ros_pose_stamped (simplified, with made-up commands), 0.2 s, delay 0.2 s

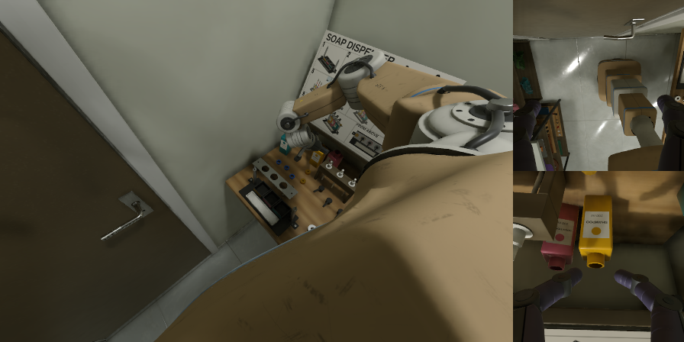R 314 -590 1003, 2 -71 -70, 100 2 0, 35, tips 0 -26 146, 0 26 147. L 394 228 1414, 0 0 -100, 0 -100 0, 126, tips 0 75 146, 0 -74 147. Base. Head -40 55. Camera 71 -48 1583, 44 -37 -82, -64 -77 0
right_pose: {position: {x: 0.3144, y: -0.5905, z: 1.0029}, orientation: {x: 0.643, y: 0.660, z: -0.271, w: 0.276}}
right_gripper: {position: 0.0354}
right_thumb: {thumb_x: 0.0000, thumb_y: -0.0263, thumb_z: 0.1458}
right_index: {index_x: 0.0000, index_y: 0.0257, index_z: 0.1468}
left_pose: {position: {x: 0.3940, y: 0.2280, z: 1.4141}, orientation: {x: -1.000, y: 0.000, z: 0.001, w: 0.001}}
left_gripper: {position: 0.1261}
left_thumb: {thumb_x: 0.0000, thumb_y: 0.0746, thumb_z: 0.1460}
left_index: {index_x: 0.0000, index_y: -0.0740, index_z: 0.1466}
base: {forward: 0.0000, left: 0.0000, turn_left: 0.000}
head: {pan: -0.697, tilt: 0.959}

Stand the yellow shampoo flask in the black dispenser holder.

right_pose: {position: {x: 0.3118, y: -0.5950, z: 1.0012}, orientation: {x: 0.642, y: 0.651, z: -0.284, w: 0.290}}
right_gripper: {position: 0.0360}
right_thumb: {thumb_x: 0.0000, thumb_y: -0.0261, thumb_z: 0.1460}
right_index: {index_x: 0.0000, index_y: 0.0261, index_z: 0.1468}
left_pose: {position: {x: 0.3937, y: 0.2277, z: 1.4141}, orientation: {x: -1.000, y: 0.000, z: 0.001, w: 0.000}}
base: {forward: 0.0001, left: 0.0000, turn_left: 0.000}
